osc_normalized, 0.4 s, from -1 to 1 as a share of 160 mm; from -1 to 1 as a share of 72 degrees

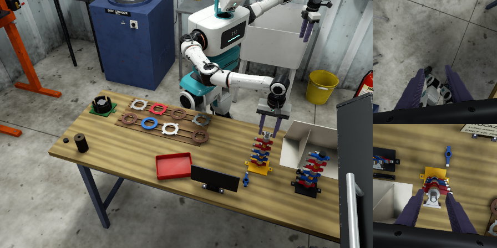R 612 -318 249, 1 0 -100, -90 -43 -1, 49. L 361 399 338, 0 0 -100, 79 -61 0, 45. Base. Camera 995 -1209 1186, -50 51 -70, 71 71 0

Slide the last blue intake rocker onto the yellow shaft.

[-0.028, -0.300, -0.264, -0.002, 0.005, 0.036, 0.41, 0.000, 0.000, 0.000, 0.000, 0.000, 0.000, 0.29, 0.000, 0.000, 0.000]
